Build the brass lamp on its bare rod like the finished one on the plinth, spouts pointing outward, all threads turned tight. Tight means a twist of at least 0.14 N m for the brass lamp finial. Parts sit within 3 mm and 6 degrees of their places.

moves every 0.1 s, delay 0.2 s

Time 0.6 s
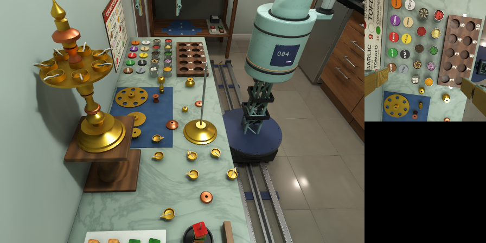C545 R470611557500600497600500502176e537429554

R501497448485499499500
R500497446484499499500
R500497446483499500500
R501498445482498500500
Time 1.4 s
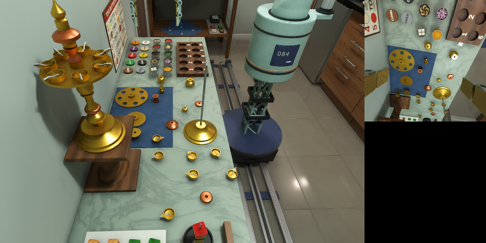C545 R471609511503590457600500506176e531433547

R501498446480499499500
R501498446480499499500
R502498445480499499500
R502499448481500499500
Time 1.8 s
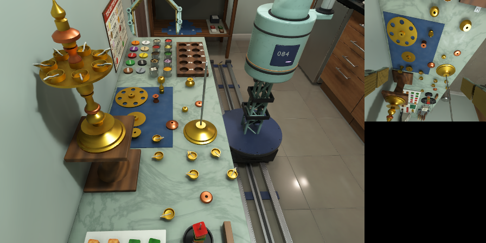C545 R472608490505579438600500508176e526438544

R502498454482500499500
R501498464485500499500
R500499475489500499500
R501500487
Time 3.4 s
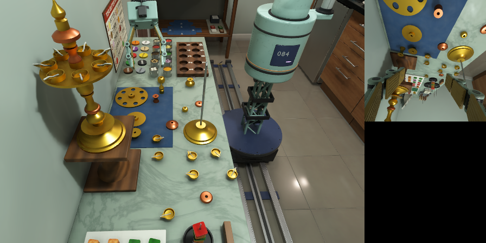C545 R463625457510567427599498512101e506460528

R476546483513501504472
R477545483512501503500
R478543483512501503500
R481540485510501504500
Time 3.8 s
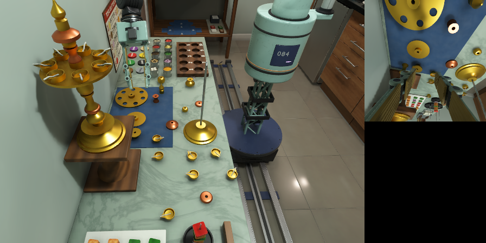C545 R452648449510580441599498514052e498476512

R488529488507502504500
R494520492504502503500
R498509497
R500503499
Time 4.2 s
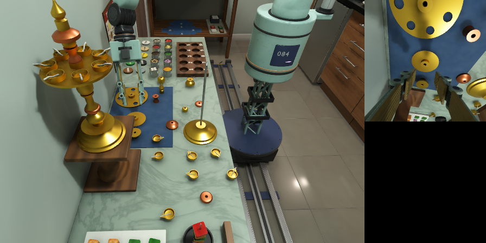C545 R446661444508586450599499513052e495486503

hold
hold
R500506497
R501513494
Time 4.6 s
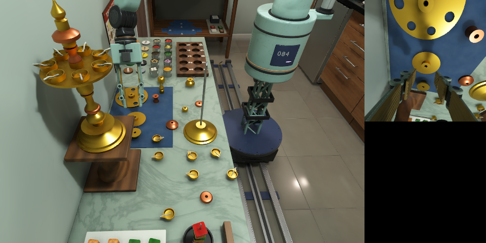C545 R446662443506587450599500513052e495486502

R501523491
R501527490
R501523491
R501515494500500501460
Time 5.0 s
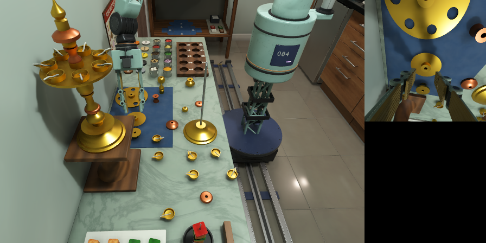C545 R446671440507587451599499513052e492493499

R501508497500500501460
R500504498500501500460
R500501499500500500460
R500500500500500500461
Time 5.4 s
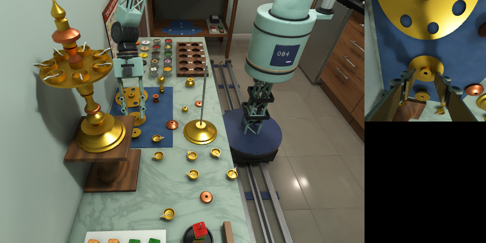C545 R447676438506587451599500512039e491497497

hold
hold
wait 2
R501492500
R502483499500499501500
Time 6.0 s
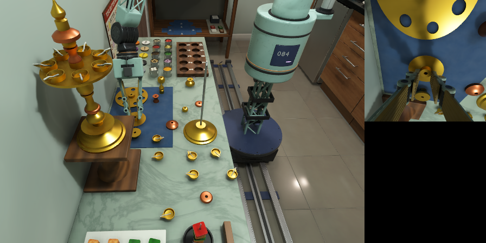C545 R447676438507587451599499512029e491497497

R508470498500497500500
R515461497500496500500
R521456495500494499500
R526455494500492499500
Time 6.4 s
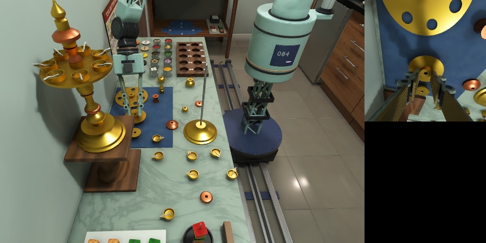C545 R449667437507587451599501515029e496486497

R528456494500492499500
R529455493500492499500
R528455493500491498500
R527456493500491498500
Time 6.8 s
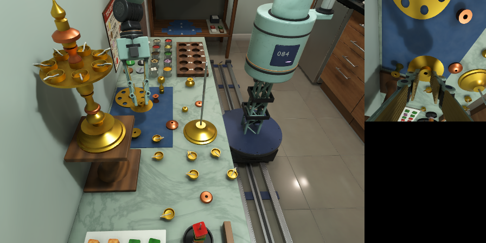C545 R460648435511587451597502524029e507469497

R528456493500491498500
R529455493500492499500
R529456493500492499500
R529456494500491498500
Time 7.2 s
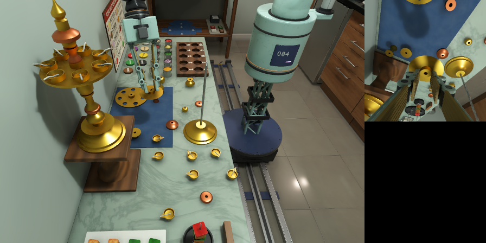C545 R472628432517587454593501536029e520454496

R529456493499491498500
R529456492499491498500
R529456493500492499500
R529456493500492499500
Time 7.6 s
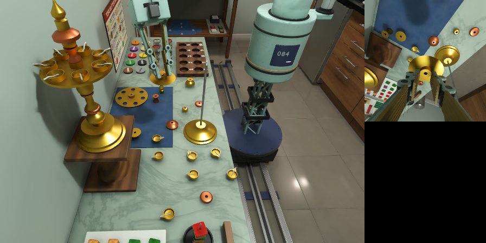C545 R485610428522587456588501547029e533441497

R530457492500491498500
R531460492500491498500
R533470491499491498500
R536480491499492499500
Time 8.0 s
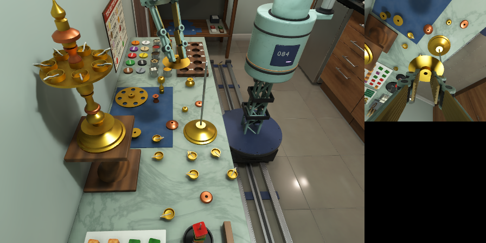C545 R498591425527587459582501557029e547430498

R537490490499493499500
R537498491500493498500
R527505493500495498500
R516507496500497498500
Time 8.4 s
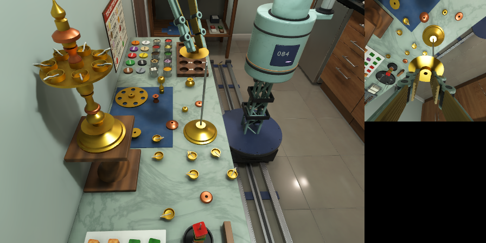C545 R512584422531587462576501565029e555425497

R507504498
R501501500
hold
hold
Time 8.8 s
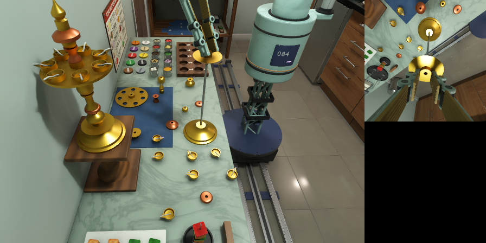C545 R520586419534587464573500568029e557426494

R500503500
R500506500
R499508500
R499508501
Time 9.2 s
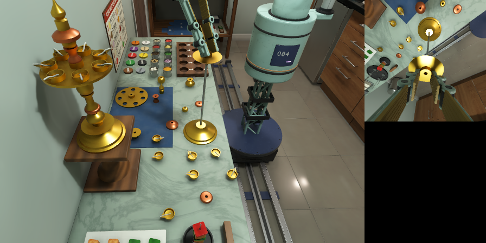C545 R520588419535587464573500568029e556426494

R500508501
R500510500
R500518500
R500528500
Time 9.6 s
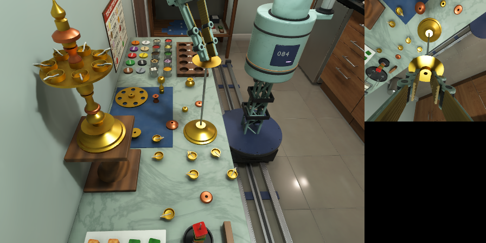C545 R520592420535586464573500568029e553428492

R500540500
R500548500
R499552500
R499552501
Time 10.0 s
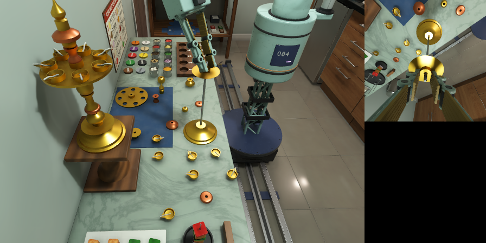C545 R520606419535586464573499569029e544437486

R500552501
R500553500
R500553501
R500552501
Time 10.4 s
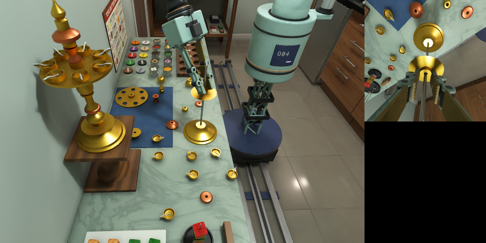C545 R520630419536586463573499569029e531453478

R500551501
R500548501
R500538500
R500527500
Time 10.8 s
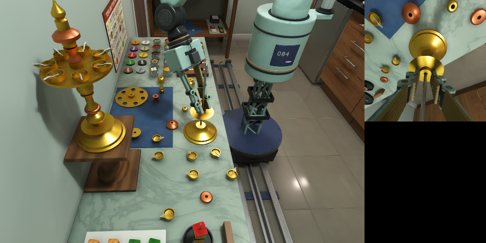C545 R520653420536586464573499569029e520470470

R500516500
R500510500500500501517
R500504500
hold
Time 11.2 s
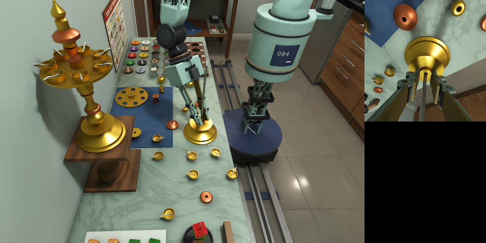C545 R520665419535586463573500569029e516478468

hold
hold
hold
R495496505501500501500
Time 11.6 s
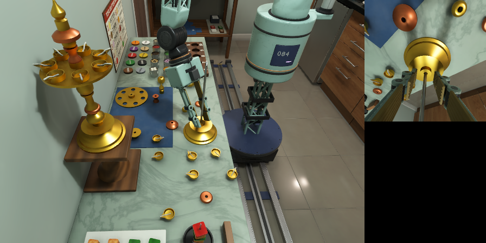C545 R520665419534586463573500569046e516478468

R490491511502501502500
R486486517506503505500
R485486521510504509528
R487487523514505511500
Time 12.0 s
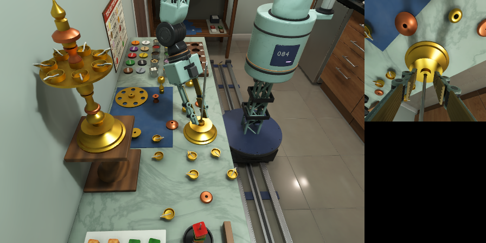C545 R516662424531589466574500567046e518473471

R489490523515506511500
R490492522514506511500
R491493522513505510500
R494494521512505508500
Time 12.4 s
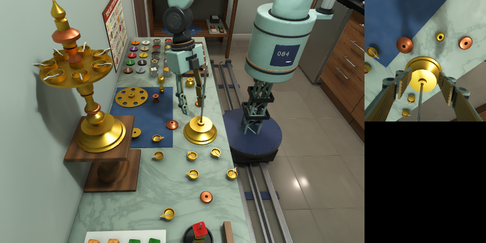C545 R511657433516596479579500561074e525464471

R495496520510505506500
R496497520509505505500
R497498521508505505500
R498498521508505505500
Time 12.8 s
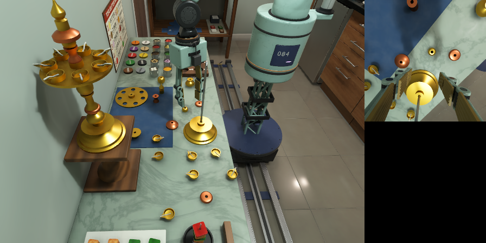C545 R508654443504600493584500554074e532457470

R498498521508505504500
R498499521508505503500
R499500522508506504500
R500501523509506504500
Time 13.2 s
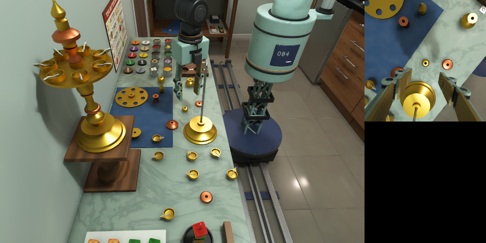C545 R507653451499600501588500548074e534456470

R501501524509505504500
R501502528511505505500
R503504531513506505500
R504506535515507506500
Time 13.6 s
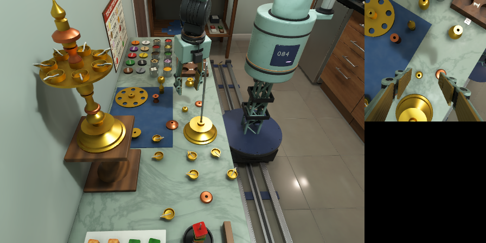C545 R507654463494599514592500540074e535456468

R505508540517507506500
R507510543519506507500
R509511544520506507500
R509512543519505506500
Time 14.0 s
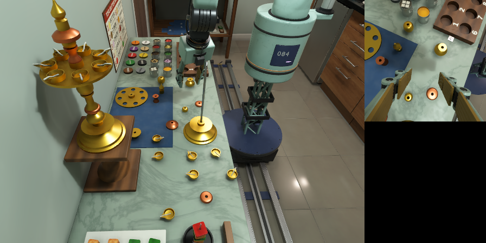C545 R509657479489593536595500530074e534462462

R508513541518504505500
R506514533514503504500
R504512521509502502500
R502508511505501501500
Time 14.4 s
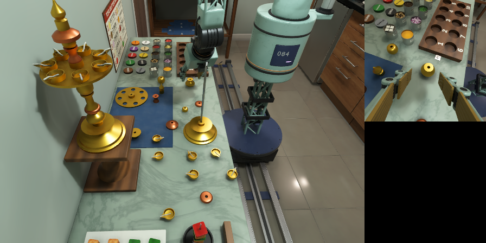C545 R513663496486582556597500524074e529476453

R500504504
hold
hold
R499506503
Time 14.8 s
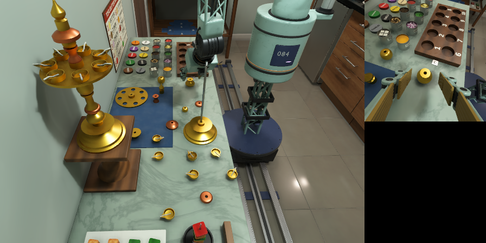C545 R513665499486579560597500523074e528480451

R498513507
R497522511
R497526513
R498522512
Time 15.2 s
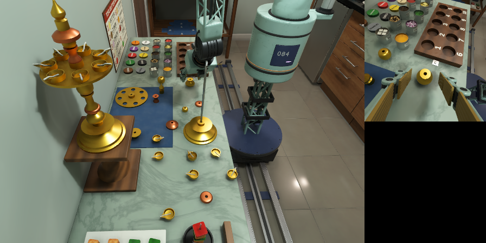C545 R512670502486579560597500523074e524485451

R498514508500500500460
R499507504499499500460
R499504501499499500460
R501501501500500501460
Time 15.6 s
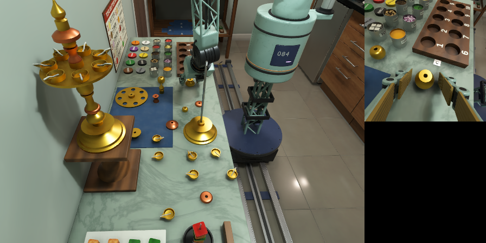C545 R512677505487579560597499522067e519492451

R501500500500500501490
R500500500500500500490
R500500500500500500490
hold
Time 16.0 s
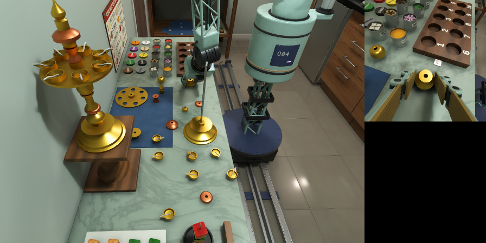C545 R512678505486579560597500523050e519493451

R500500500500500500500
hold
hold
R500492499
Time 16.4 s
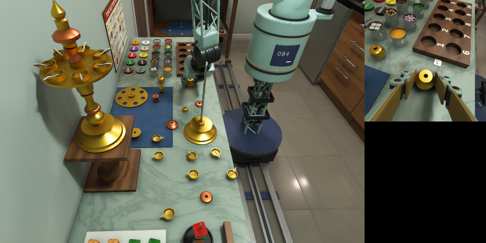C545 R512678505486579560597499523050e519493451

R500482498500502500500
R501469492500507500500
R500459486500512500500
R501456480501516500500
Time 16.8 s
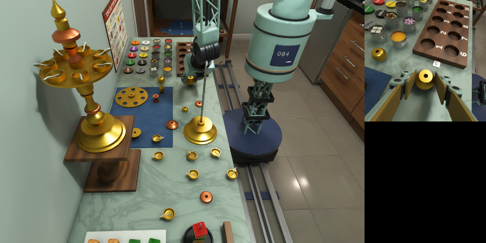C545 R512672505487579560598500521050e520489452

R501458476501518500500
R502459471501519500500
R503459467500519499500
R504458465500519499500
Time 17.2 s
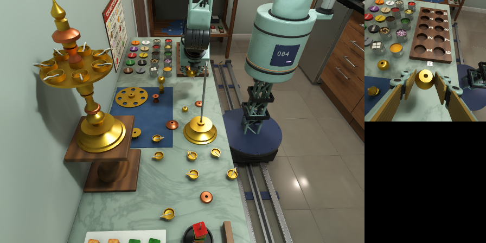C545 R512652494504579562600501493050e529470458

R504458464500519500500
R504459464500520500500
R504460464500520499500
R503461463499520499500
